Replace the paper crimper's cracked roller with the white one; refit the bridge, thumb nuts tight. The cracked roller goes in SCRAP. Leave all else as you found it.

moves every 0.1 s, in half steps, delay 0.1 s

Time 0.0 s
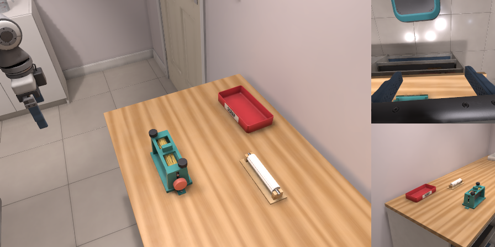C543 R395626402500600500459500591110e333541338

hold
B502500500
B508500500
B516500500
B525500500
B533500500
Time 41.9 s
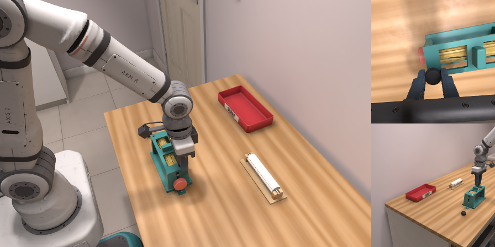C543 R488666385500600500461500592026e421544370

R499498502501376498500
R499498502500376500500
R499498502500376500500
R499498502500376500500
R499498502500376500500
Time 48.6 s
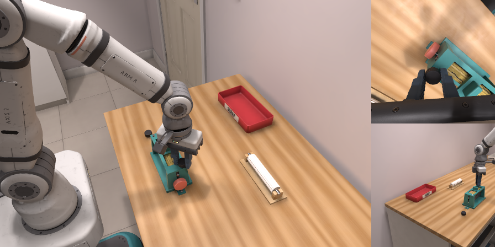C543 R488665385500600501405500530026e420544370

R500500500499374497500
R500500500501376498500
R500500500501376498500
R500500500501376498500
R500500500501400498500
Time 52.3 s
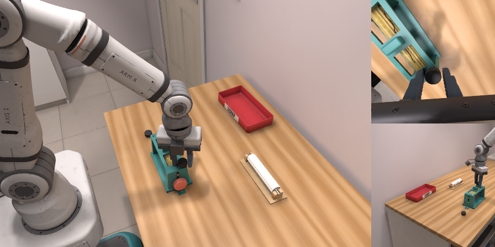C543 R488665385501600500597499476033e420544370

R500500500502598501467
R500500500500554500500
hold
hold
R500498500500474500500
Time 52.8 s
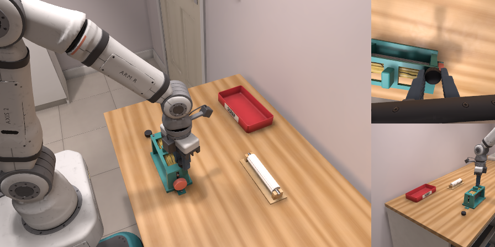C543 R488665385501600501561500421026e420544370

R500498500500428500500
R500498500500390500500
R500498500498378499500
R500498500499376497500
R500498500501376498500
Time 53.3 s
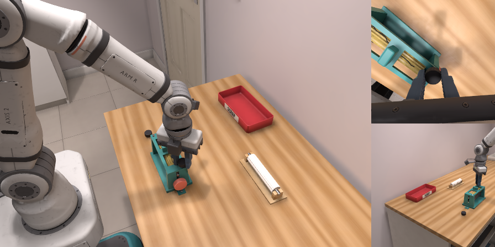C543 R488665385500600501596500472026e420544370

R500498500501376498500
R500498500501376498500
R500496500501374498500
R500496500501374498500
R498496499501376498500
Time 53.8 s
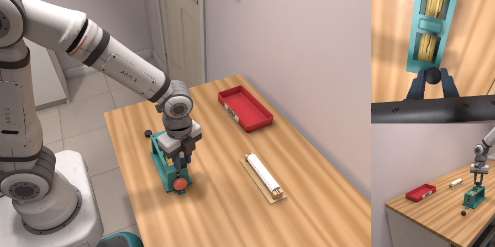C543 R488665385500600500570500571026e420544370

R498496499501376498500
R498496499501376498500
R498496499500376500500
R498496499500376500500
R498496499500374500500
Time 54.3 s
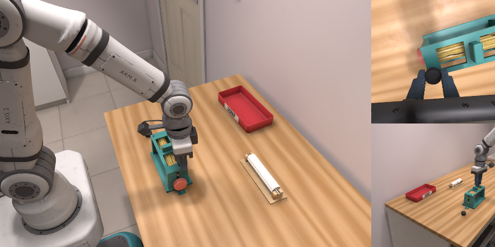C543 R488665385501600501471500596026e420544370

R498494499500374500500
R498494499500376500500
R498494499501376498500
R498494499501376498500
R499494497499376497500
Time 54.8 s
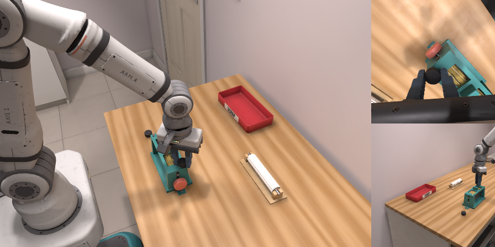C543 R488665385500600501402500519026e420544370

R499494497499376497500
R501494498499374497500
R501494498501374498500
R501494498501400498500
R501494498501448498500
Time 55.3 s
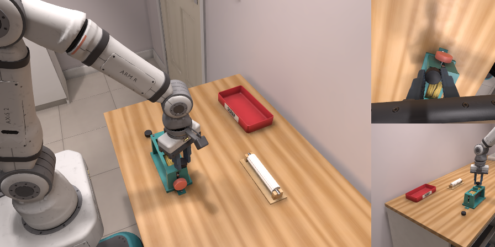C543 R488665385500600501437500423026e420544370

R500494500501484498500
hold
hold
R500494500500500500510
R500494500500500500507
